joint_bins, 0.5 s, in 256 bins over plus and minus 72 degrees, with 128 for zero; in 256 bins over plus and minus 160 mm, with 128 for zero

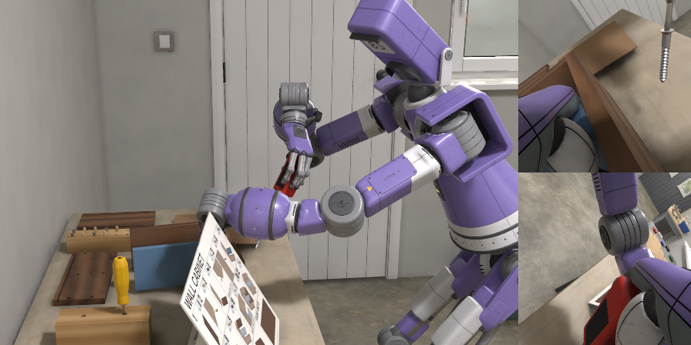R joints 86 18 -41 118 75 -95 -30, 425 39 258, 30 6 -95, -23 97 -1, 35, tips 2 22 122, 21 68 125, 4 74 126, -15 65 121. L joints 87 15 -44 49 78 -79 -70, 614 68 51, 0 -1 -100, -5 100 -1, 35, tips 15 -22 124, 21 -71 126, 4 -72 125, -13 -72 121. Torso joints 395. Base. Camera 672 1686 791, -10 -95 -29, -99 10 -1

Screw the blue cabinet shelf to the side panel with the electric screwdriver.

128 128 128 128 128 128 128 53 129 128 128 128 128 128 128 128 128 128 128 128 127 128 128 127 128 129 127 63 128 123 128 128 133 128 128 131 128 128 131 128 128 128 128 128
